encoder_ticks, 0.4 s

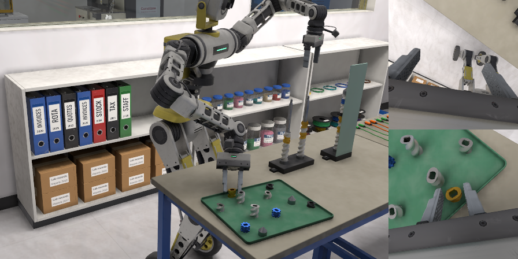R joints 72 61 -111 111 -151 83 129, 418 -394 29, 35 -57 -75, -85 -52 0, 36. L joints -19 126 29 109 124 -84 33, 378 317 333, 0 0 -100, 0 -100 0, 110. Torso joints 401. Base. Camera 1030 -1572 741, -51 78 -36, 83 56 4
2866,2741,783,3306,332,2994,3517,36,1829,3481,2377,3291,3454,1095,2418,110,401,0,0,2048

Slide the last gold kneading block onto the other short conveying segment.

2871,2745,785,3313,335,2999,3512,0,1829,3481,2376,3292,3454,1094,2418,110,401,0,0,2048
